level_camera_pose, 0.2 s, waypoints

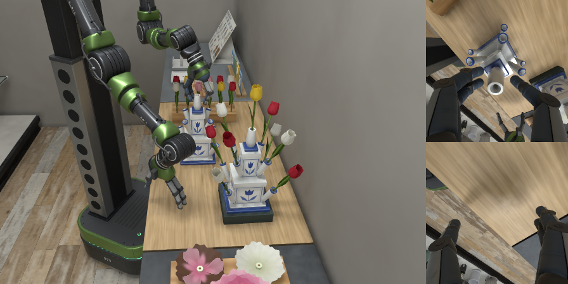R -146 783 813, -1 100 1, 85 1 -52, 126, tips 0 -75 146, 12 74 147, -12 74 147. L -44 601 1160, -1 100 2, 83 2 -56, 45, tips 0 32 145, 12 -30 146, -12 -31 147. Base. Camera 873, 1 57 82, 100 -2 0
R464696453499600501585501448126t500500500i500500500m500500500 L489650540499600502583502444045t500500500i500500500m500500500 B500500500

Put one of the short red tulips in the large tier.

L489642540499600502583502445045m500499500
